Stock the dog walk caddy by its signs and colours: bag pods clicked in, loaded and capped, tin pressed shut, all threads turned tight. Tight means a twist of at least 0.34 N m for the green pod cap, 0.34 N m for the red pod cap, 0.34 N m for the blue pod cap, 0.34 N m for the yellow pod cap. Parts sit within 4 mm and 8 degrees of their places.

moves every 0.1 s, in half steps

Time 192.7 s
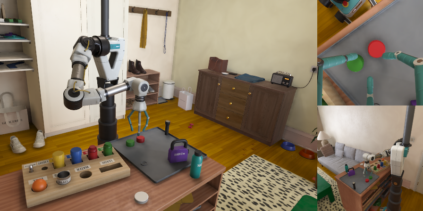C521 R479672569499600500594501466065t500461699i534519700m466519699e398611531

R527546533500478498500
R509532514
R501518504
hold
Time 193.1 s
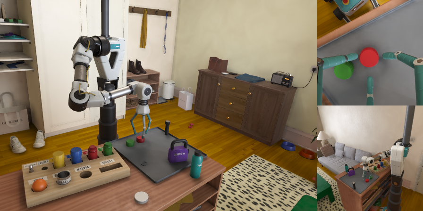C521 R483678573500600500597500476065t500461699i534519700m466519699e401613534

hold
hold
R500500502
R499504504
R497512505
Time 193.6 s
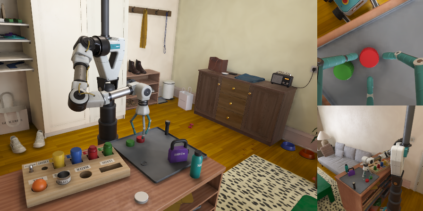C521 R483679573500600500597500476065t500461699i534519700m466519699e400613534

R496524507
R494532509e491504502
R496532507
R497526505t500503500i497499500m502499500
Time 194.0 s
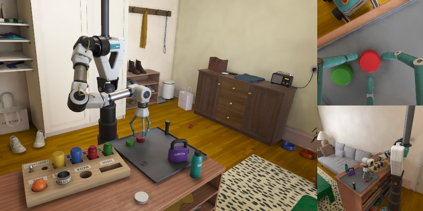C521 R482683573500600500597500476065t500461699i534519700m466519699e399614534

R499518504t500505500i495498500m504498500
R499510504t500505500m504498500
Rt500505500i496497500m504498500
Rt500505500i496497500m504498500
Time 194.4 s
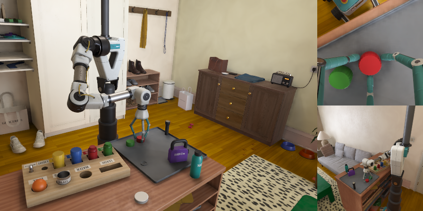C521 R482686574500600500597500476054t500467700i529517700m470517699e399615535

Rt500505500i496497500m504498500
R500498502t500505500i495498500m504497500
Rt500503499i496498499m504498499
Rt500509498i488493497m512493497
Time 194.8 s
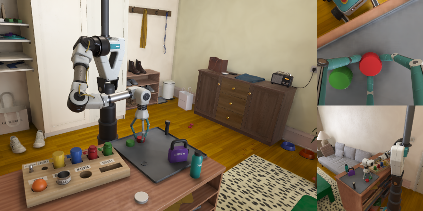C521 R482686574500600500597500476048t500471700i526516700m472516700e399615535

R500492502t500515496i480488494m520489494
R500482502t500517495i478487492m522488493
R495466497500494500500i479487493
R488450489500482500500t500515496
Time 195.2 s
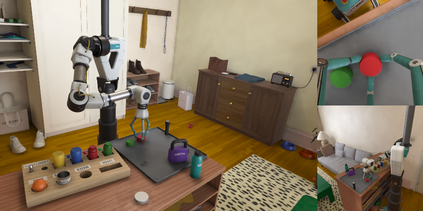C521 R482684573500600500597500476045t500472699i525515699m473516699e399614534

R474440471500462500500m521487493
R459434455500440500500
R443436435500416502500
R430438420500396502500
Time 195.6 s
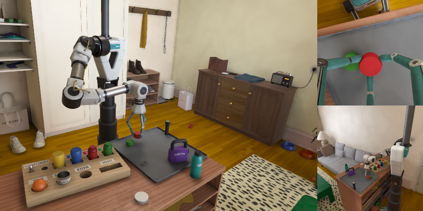C521 R476674567500600500600500504045t500472699i525515699m473515699e393606528

R421444409500382502500
R414448404500374500500
R410452401500370500500
R410452401500366500500
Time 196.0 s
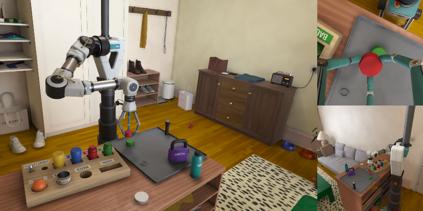C521 R463666551500600500575500566045t500472699i525515699m473515699e377591520

R411454399500366500500
R411454399500366502500m522489494
R411456399500366502500
R411456399500366500500
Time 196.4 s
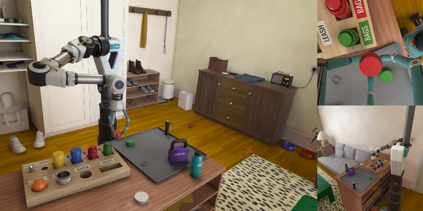C521 R450660537500600501520500598045t500472699i525515699m474516699e359576519

R411460399500366500500
R412466401500368500500
R417474407498374500500
R425486417498386500500
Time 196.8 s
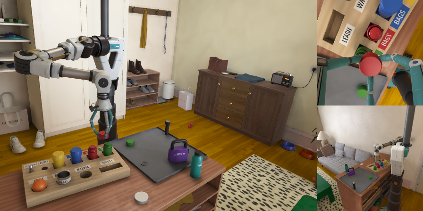C521 R434654518500600501441499581045t500472699i525515699m474516699e344565523

R438502430498404500500
R453520448498426500500
R469532464500450500500
R482536481500472502500
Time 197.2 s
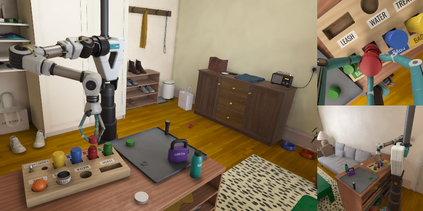C521 R425656508500600500412500547045t500472699i525515699m474516699e338561526

R491528494
R498516501498496500500
Ri479487493m521487494
hold
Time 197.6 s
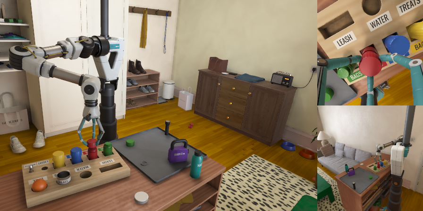C521 R424660507500600500409500542045t500472699i525515699m474516699e338562526

hold
hold
R501500502
R502504500
R502508500
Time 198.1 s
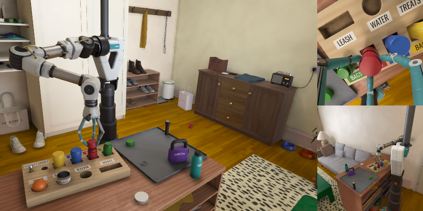C521 R424660507500600500409500542045t500472699i525515699m474516699e338562526

R502510500
R501512502
R501512502
R500512502
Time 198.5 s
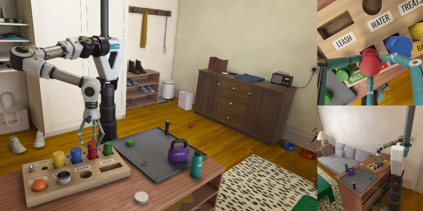C521 R425663506500600500409500542045t500472699i525515699m474516699e339563526

R500512502
R499512504
R499512504
R499512504
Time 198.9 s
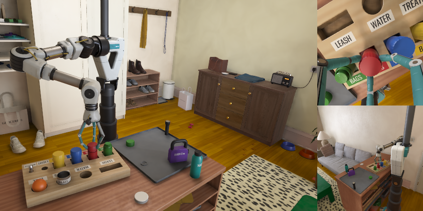C521 R425665506500600500409500542045t500472699i525515699m474516699e339563526

R500512502
R500508502
R500496502t500514497m522489494
hold
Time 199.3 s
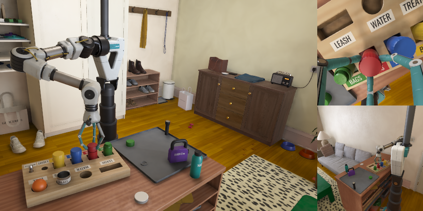C521 R425666506500600500409500542045t500472699i525515699m474516699e340564525

hold
hold
hold
hold
R499502504500528500500t500516496i478486492m523488493
